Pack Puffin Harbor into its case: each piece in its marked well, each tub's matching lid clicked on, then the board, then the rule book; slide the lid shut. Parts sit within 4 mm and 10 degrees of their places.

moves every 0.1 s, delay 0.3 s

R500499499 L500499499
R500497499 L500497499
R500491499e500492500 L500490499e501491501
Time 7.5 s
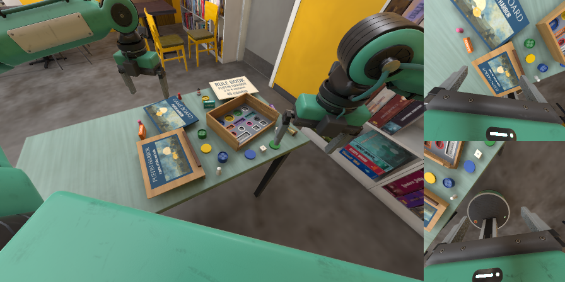C552 R556578302500600500597500477110e642535271 L449579356500600499598500478110e369536311

R501483499e500484500 L501482499e501483501
R501476498e500480500 L501476498e502479502
R500475498e500480501 L500475498e502480502
R500477499e500480501 L500477499e501479502
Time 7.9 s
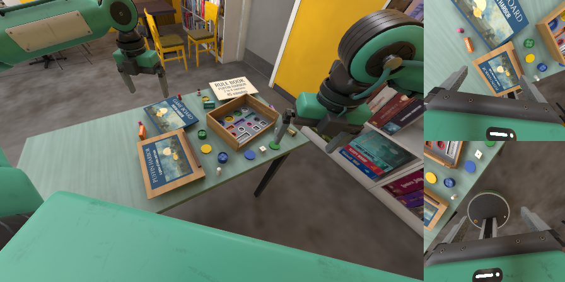C552 R555577302500600500597500477110e642535270 L448578356500600499598500478110e369537311

R500478499e500479501 L500478499e501478501
R500479499e500480500 L500479499e501479501
R500481499e500482500 L500481498e501481501
R501482499e500484501 L501481498e501483502
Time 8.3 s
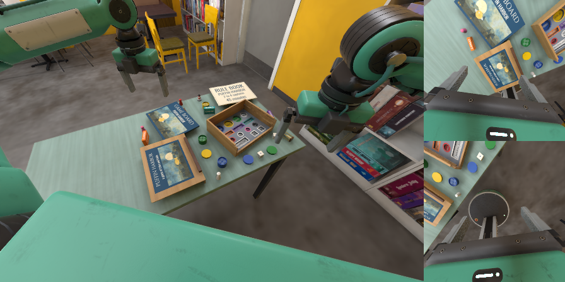C552 R556576302500600500597500477110e642535271 L448577356500600499598500478110e369537311

R501485499e501484501 L501484499e501482502
Re501490501 L500492499e501488501
R500498498
hold
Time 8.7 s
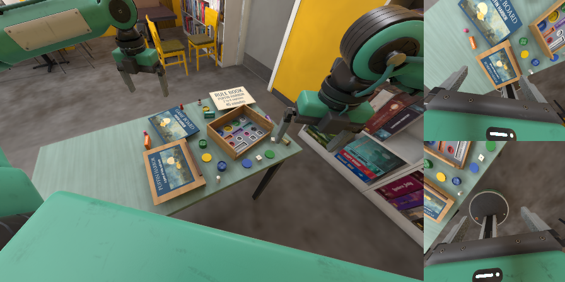C552 R556576302500600500597500477110e642535271 L449577356500600499598500478110e369537311

R500498499
hold
hold
B503496503
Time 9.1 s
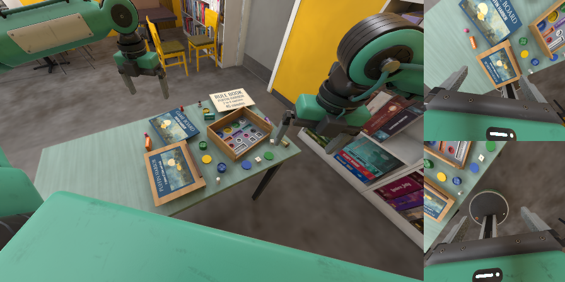C552 R556578302500600500597500477110e642535270 L448579356500600499598500478110e369536311

B510489509
B518480516
B525471522
B531464528
B537458533
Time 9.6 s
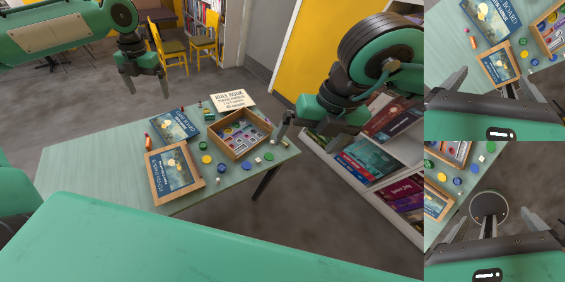C552 R556577302500600500597500477110e644535271 L449579356500600499598500478110e370536312

B541454536
B542453538
B542454538
B540455536
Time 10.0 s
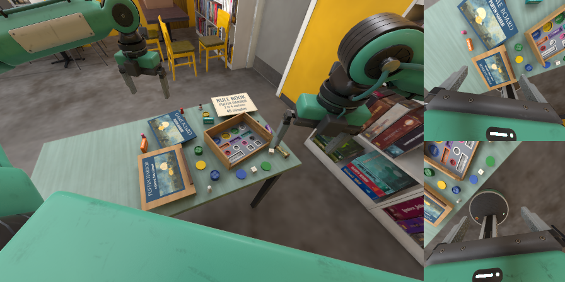C552 R556578302500600500597500477110e643535271 L449579357500600499598500478110e369536312

B537458534
B532463529
B527470524
B519478517
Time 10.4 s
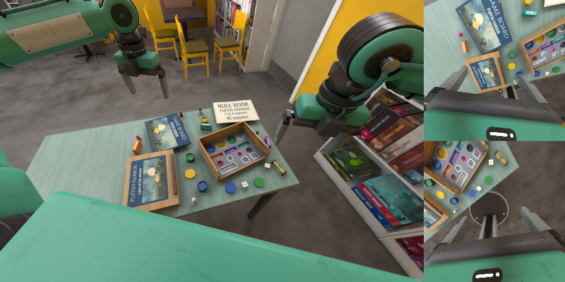C552 R555578302500600500597500477110e642535270 L448579356500600499598500478110e368536311

B511487510
hold
hold
hold
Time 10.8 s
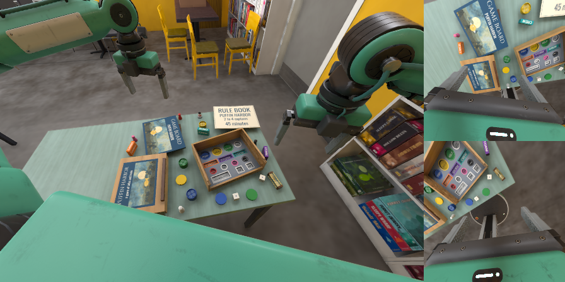C552 R555578301499600500597500477110e641535270 L448579356499600499598500478110e367536310

hold
hold
hold
hold
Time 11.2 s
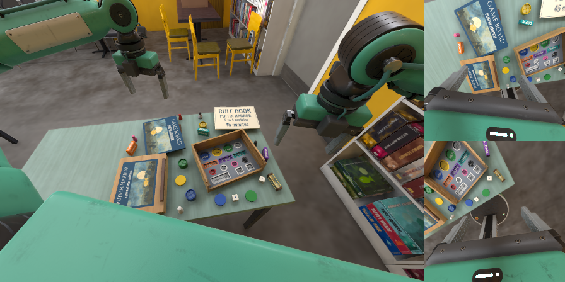C552 R556578302500600500597500477110e643535271 L448579356500600499598500478110e369536311

hold
hold
hold
R500502501500501500500 L497493499
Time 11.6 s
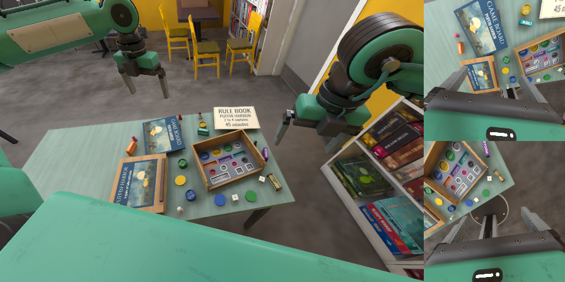C552 R556578302500600500597500477110e642535270 L448579356500600499598500478110e368536311

R500508504500502500500 L491492499
R500527507500503500500 L479510499500498500500
R499548510500504500460 L467533499500498500460
R499560511500504500460e499529509 L463547500500498500460
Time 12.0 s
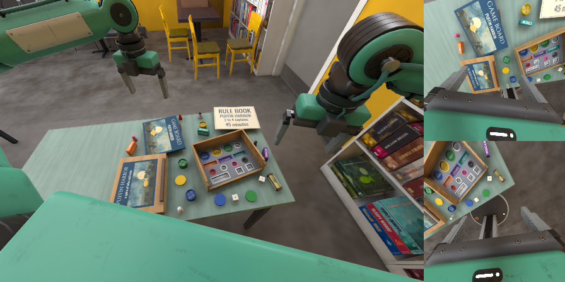C552 R555578302500600500597500477110e642535271 L448578356500600499598500478110e368536310

R499562512501504500460 L463550501500498500460
R500562511501504500460 L464551500500498500460
R500562511501504500500 L465550499501498501464
R500562511501504500500e495532508 L465551499501497501500e487514480
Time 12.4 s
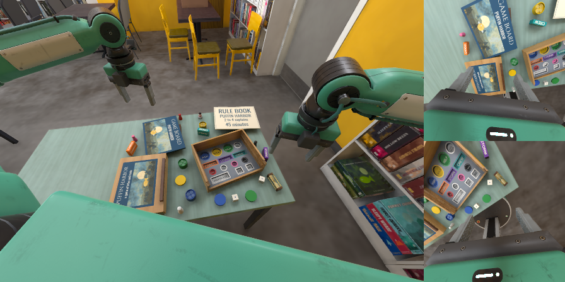C552 R555597307500600499596500471078e642544274 L436590356500600499598500481076e360543303

R500563511501504500500e493530508 L464551500
R500561511501504500500 L465550500500498500500
R500557510500504500500 L466551499500498500500
R500542506 L469552499501498500500
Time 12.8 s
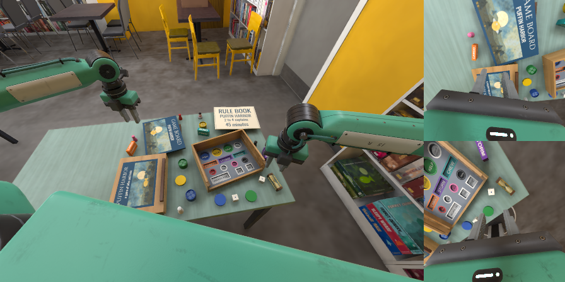C552 R555625312500600500594500465038e641559278 L420613357500600499599500484032e353552293

R500526502501501501500 L475548500501498500500
R501512500 L485536499
L494524499
L500510499
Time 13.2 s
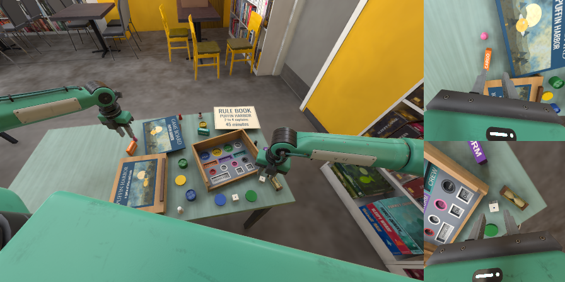C552 R555649316501600499592499461038e637571280 L405636357500600499599500487032e349557286

L501502499
hold
hold
hold
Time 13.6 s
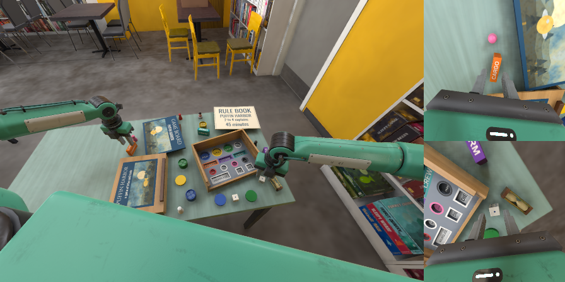C552 R555653317500600500592500460038e637573280 L400648357500600499599500488032e350559287

hold
R501498498 L501497498
hold
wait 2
R501506500500501500500
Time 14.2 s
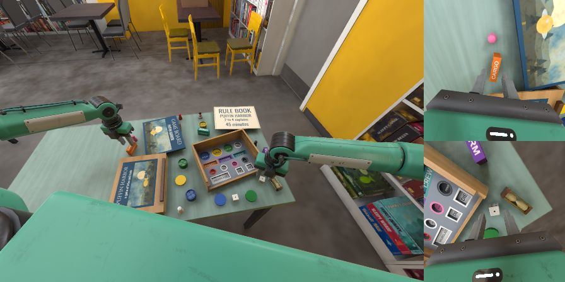C552 R555652317500600500592500460038e638573280 L401648357500600499599500488032e350559287

R501512500
R501514499
R501512499
R501508499
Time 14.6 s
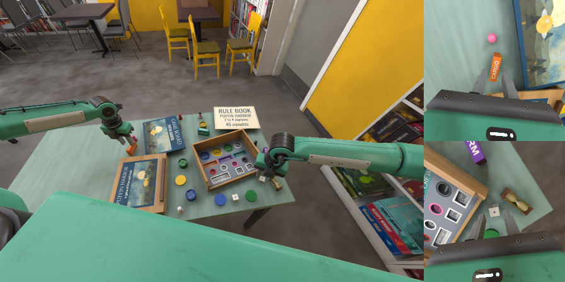C552 R555654317500600500591500460038e638574280 L401648357500600500599500488032e350559287

R500504499500501500479
hold
hold
hold
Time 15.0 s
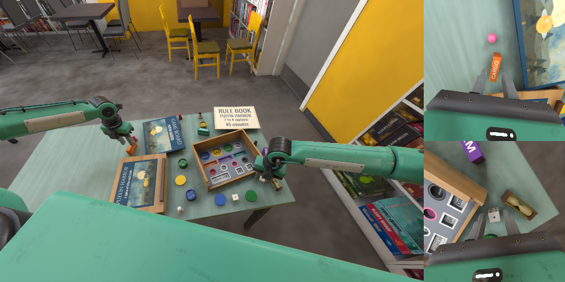C552 R555659317500600500591500459038e637577280 L401648357500600499599500488032e350559287

R501498499
R501492499
R500485500500499500500
R497480504500493500500
R494478509500487500500
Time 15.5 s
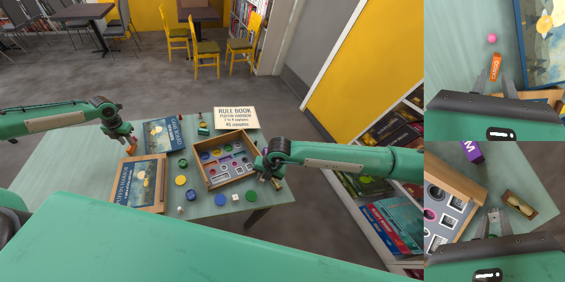C552 R555659317500600500591500459022e637577280 L401648357500600499599500488032e350559287

R492482512500482500500
R490486513500477500500e489488514 L501499499
R489489514500476500500e487489515
R489491516501476500500e486490515
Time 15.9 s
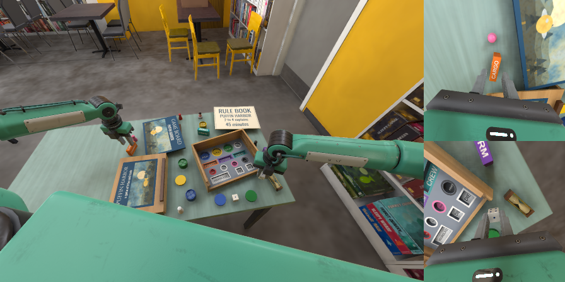C552 R554651319500600500595500468022e636573282 L400648357500600500599500488032e350559287

R490495515501476500500e487494513
R491498514500476500500
R492506512500479500500
R493514510501485500500
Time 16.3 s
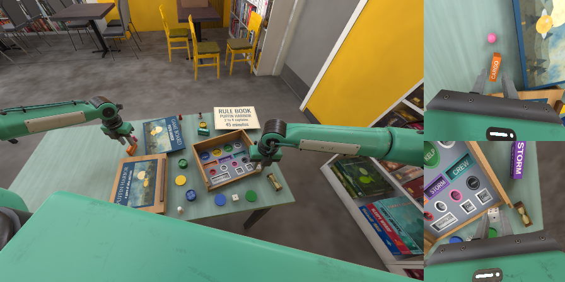C552 R549647326500600500600500503022e631568288 L401648357500600499599500488032e350559287

R495517506501492500500
R499515502
R500509500
hold
